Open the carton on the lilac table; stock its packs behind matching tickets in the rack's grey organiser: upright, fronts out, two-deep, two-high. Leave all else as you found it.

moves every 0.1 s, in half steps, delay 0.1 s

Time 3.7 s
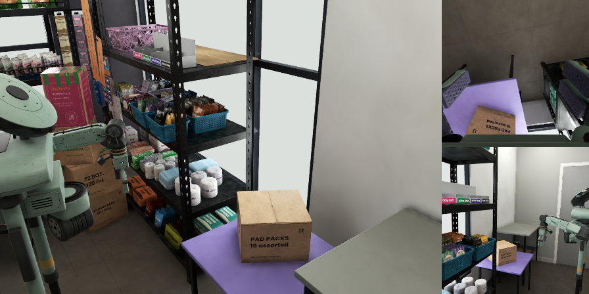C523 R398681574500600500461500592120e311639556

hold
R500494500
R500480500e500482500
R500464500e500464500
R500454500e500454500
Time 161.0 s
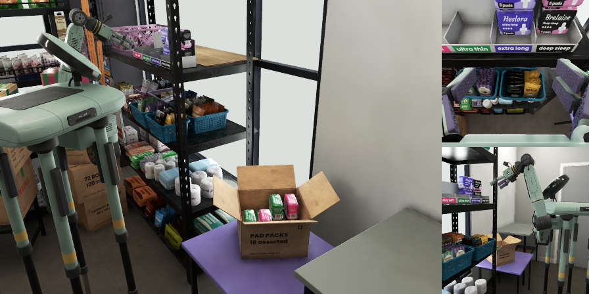C523 R383558707570555547556500417107e317610665

B496489500
B495485500
B493482500
B492478500
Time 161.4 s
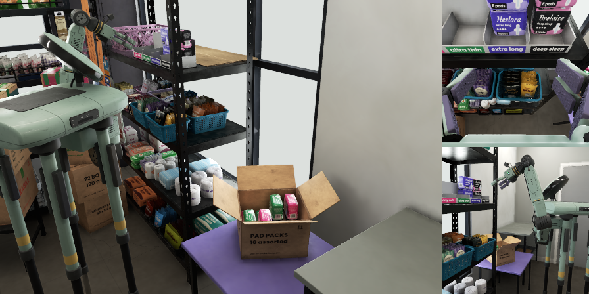C523 R388558702570555547556500417107e322610660

B490476500
B489473500
B488470500
B488467500
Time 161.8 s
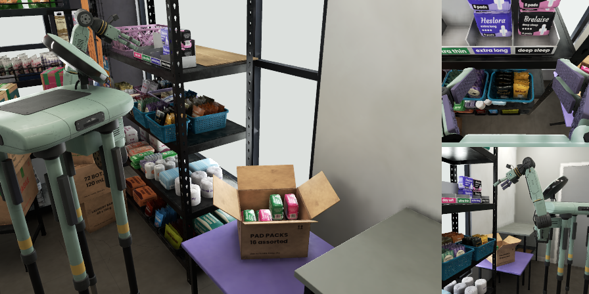C523 R395558694570554547556500417107e328610653

B487465500
B486463500
B485461500
B484459499
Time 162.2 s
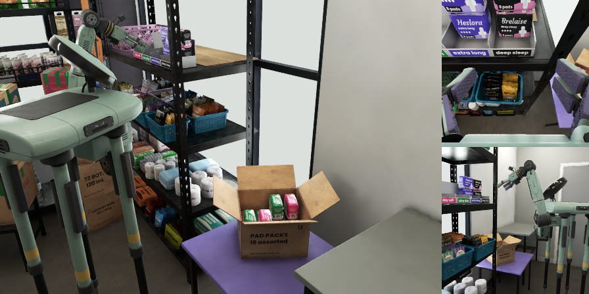C523 R406558682570555547556500417107e338610642

B483457499
B483456500
B483456500
B483456500
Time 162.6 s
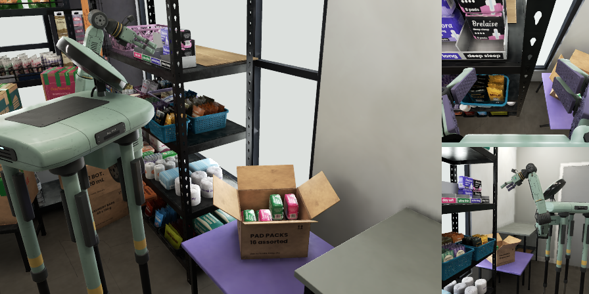C523 R419558667570554547556500417107e351610627

B482455500
B482454500
B482454500
B483456500
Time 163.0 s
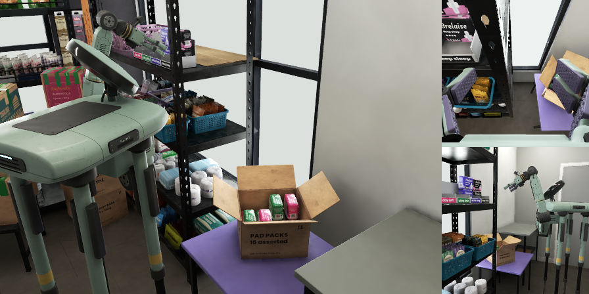C523 R433558651570554547556500417107e365610611

B484457500
B484457500
B484459500
B484460500
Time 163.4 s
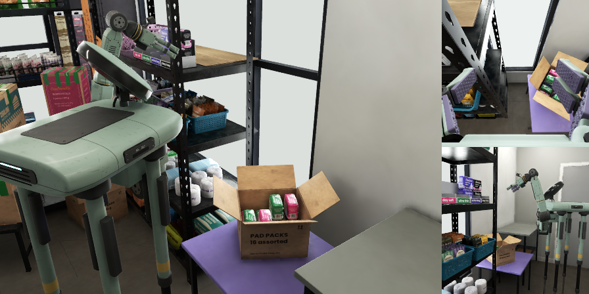C523 R447558636570555547556500417107e379610596

B485462500
B486465499
B487466499
B488469500
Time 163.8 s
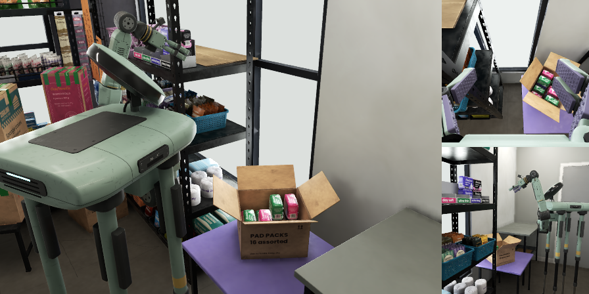C523 R459558622570555547555500417107e393610580

B489471500
B490475500
B492478500
B493481500
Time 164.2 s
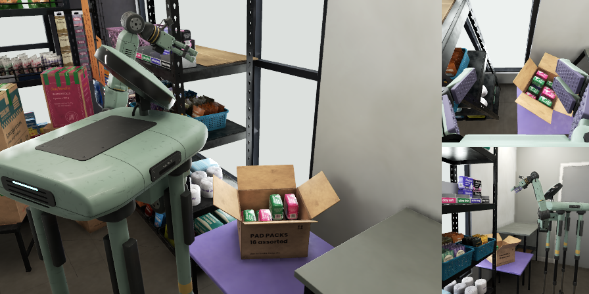C523 R466558614570555547555500417107e399610573

B494485500
B495488500
B497492500
B498495500
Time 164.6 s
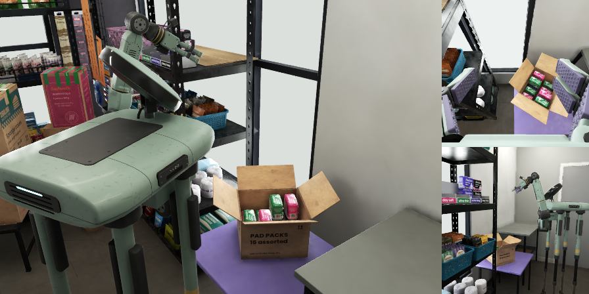C523 R471558609570555547555500417107e404610568

hold
hold
hold
hold
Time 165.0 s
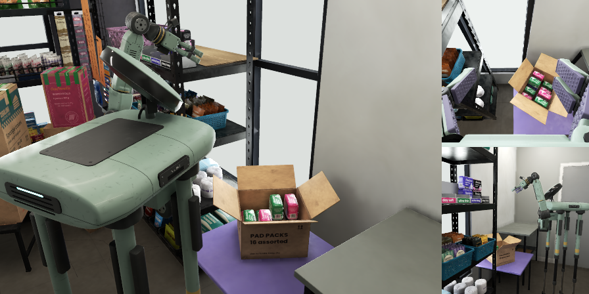C523 R471558608570555547555500417107e405610567

hold
R511520497503510504460
R523542494504520509460
R533560492505528512460e490534515
R539568489505532512460e488536514
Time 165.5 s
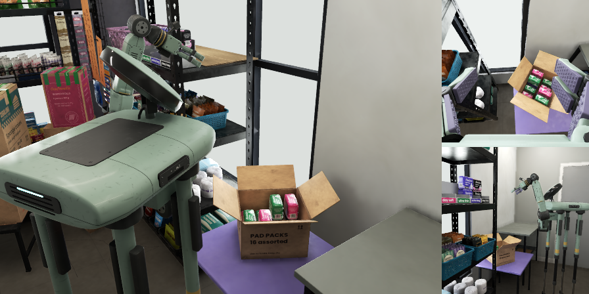C523 R474563608572556541547504412098e404615569

R540574487507536513462
R542574488506536514500e504540527
R542574488506536514500e499532515
R540572487506534514500
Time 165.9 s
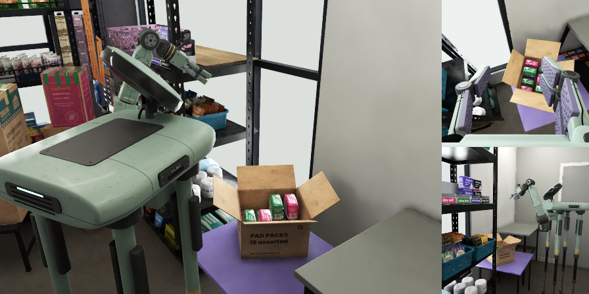C523 R482577605574561527526512404067e404622573

R540574487506536514500e511534523
R542574488506536514500e505526516
R540574487506536514500e509528518
R539572486506534514500e519530525
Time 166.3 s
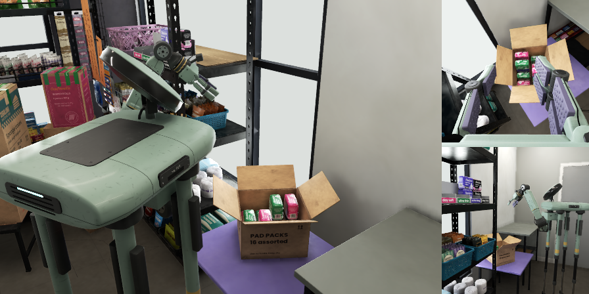C523 R491593603572568511498518402056e405629577

R539574489508534515500e521528524
R539574489508536515500e513516514
R539572489507536513500e515514514
R540572487507534513500
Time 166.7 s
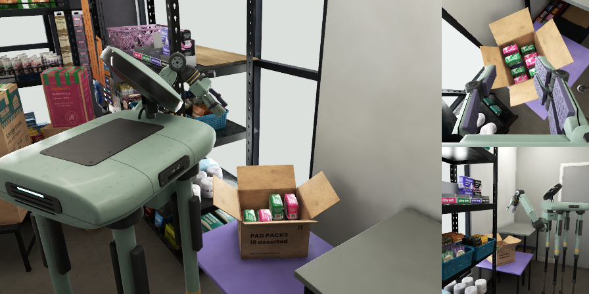C523 R500609600566575497471522407056e408634581

R539572489506534514500e528520523
R539574489506536514500e522502514
R539574489506536514500
R538572488509534513500
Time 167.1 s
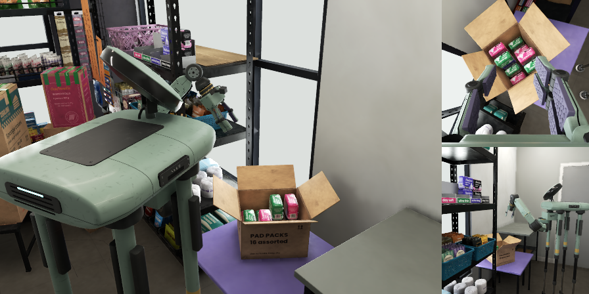C523 R509625597555582485445522419056e413637585

R540574487509534513500e537514524
R539574489508534515500e533492515
R539574489506536514500e537490515
R539572489506534514500e545500518
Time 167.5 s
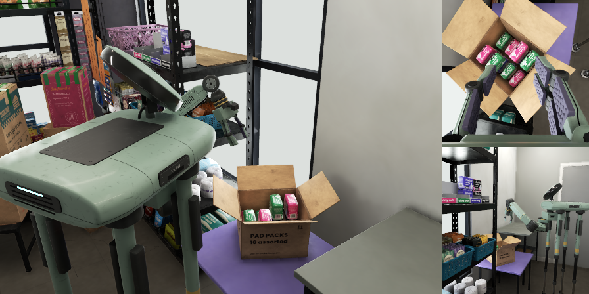C523 R518643594539589476422518440056e422639590

R541574490507534513500e544490516
R539574489509536513500e545488514
R537572490509534513500e552500517
R539574489509534513500
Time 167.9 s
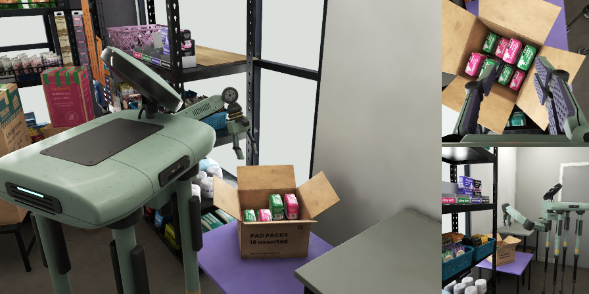C523 R526659592523593473408512463056e433638594

R541576490507534513500
R541578490507534513500e560490510
R539590489507530513500e554492508
R538598488506522510500e551518510
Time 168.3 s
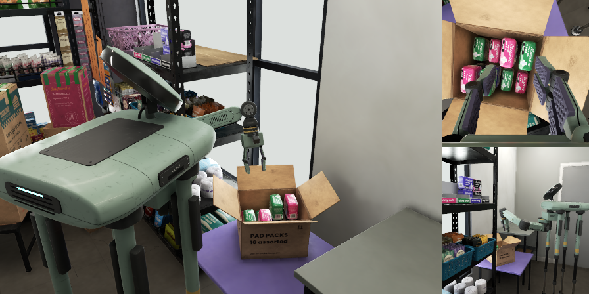C523 R534673590508596473401505486056e443639597

R536608487504514505500e541544512
R531610489502506501500e527548509
R523606489
R518604491
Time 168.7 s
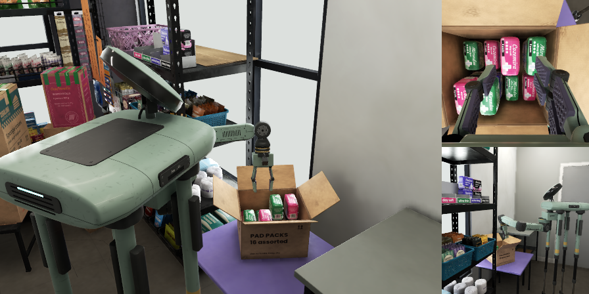C523 R542695587500597475400500497056e451646599

R513588493
R505560498
R500530500
hold
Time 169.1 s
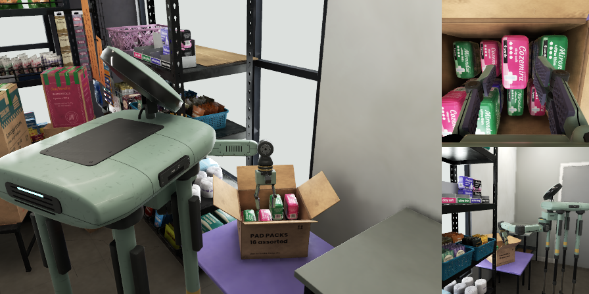C523 R544714586501597475400500497056e454655599

hold
hold
R500518500
R500536500
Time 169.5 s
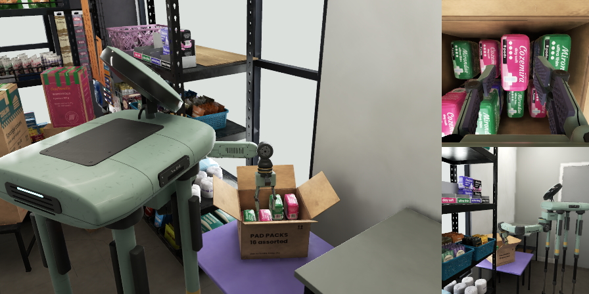C523 R544715586501597476400500497056e453655599

R500542500500498500500
R500536500
R498532499
R500532500
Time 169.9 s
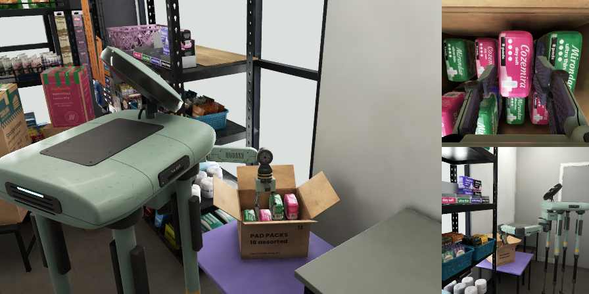C523 R544723586501597476400500496056e453659599

R500532500
R500530500
R500518500
hold
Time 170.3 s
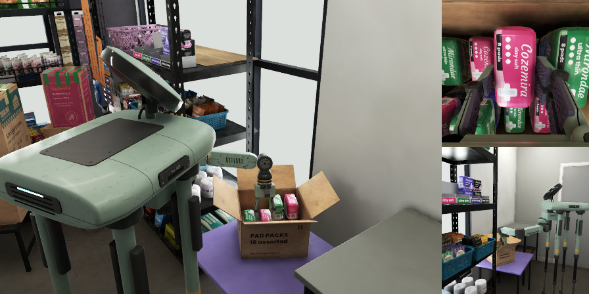C523 R544730586501597476400500496056e453663599

hold
hold
R500500500500500500488
hold
hold
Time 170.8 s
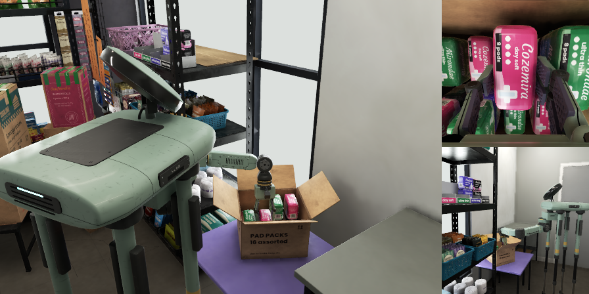C523 R544731586501597476400500496055e453663599

hold
hold
hold
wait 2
R500486500
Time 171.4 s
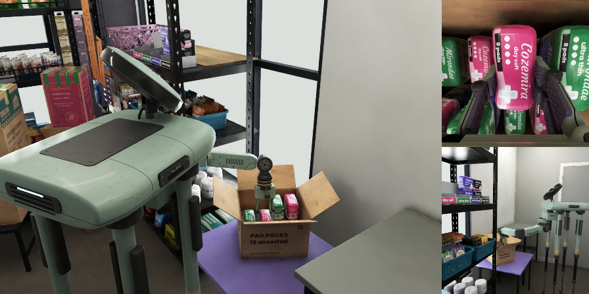C523 R544731586501597476400500496045e453663599

R500460500
R499434502
R500414504
R500404504
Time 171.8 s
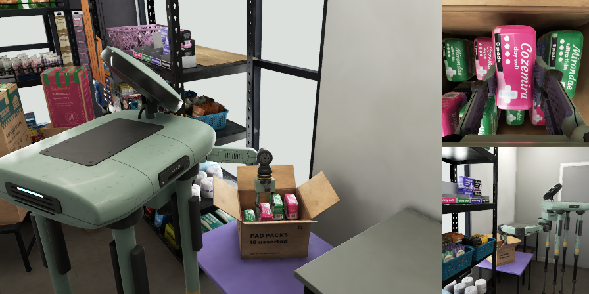C523 R544721586501597476400500496045e453659599

R501394507
R499390506
R500390504
R506400496499494502500
